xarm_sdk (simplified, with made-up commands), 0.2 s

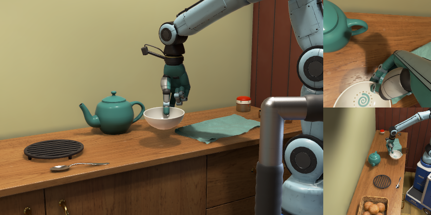R 541 400 96, -53 11 -84, 82 -17 -54, 0, tips 18 48 148, 28 62 149, 10 63 148, -12 51 67, -26 49 60. Camera -922 397 433, 98 1 -22, 1 -100 -1
arm.set_servo_cartesian([541.2, 399.6, 95.9, -147.1, -0.2, 78.2])
arm.set_gripper_position(0)
arm.move_thumb(18.1, 47.9, 147.8)
arm.move_index(27.6, 61.7, 149.5)
arm.move_middle(10.0, 62.9, 148.4)
arm.move_ring(-12.0, 51.4, 66.7)
arm.move_little(-26.2, 49.5, 60.5)

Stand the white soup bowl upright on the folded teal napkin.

arm.set_servo_cartesian([586.0, 349.3, 96.0, -146.9, 0.1, 81.2])
arm.move_thumb(22.4, 79.9, 132.8)
arm.move_index(24.2, 45.7, 142.4)
arm.move_middle(6.3, 48.1, 140.6)
arm.move_ring(-12.3, 50.8, 66.8)
arm.move_little(-25.6, 49.0, 60.8)
